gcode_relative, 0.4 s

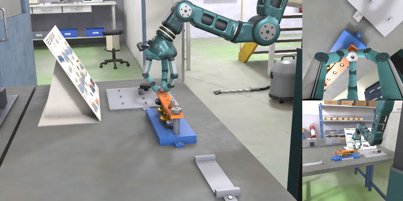R 481 -115 99, 0 0 -100, -99 15 0, 22, tips 0 -20 152, 17 10 152, -16 9 151. Camera 1050 1047 429, -40 -87 -28, -91 42 -2

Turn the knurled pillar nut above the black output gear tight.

G91 G1 X0.0 Y-0.3 Z-0.2 A-0.1 B0.0 C12.0 S27.4
M100 (thumb) 0.0 -12.1 4.4
M100 (index) 12.8 7.5 5.5
M100 (middle) -12.8 7.5 5.4
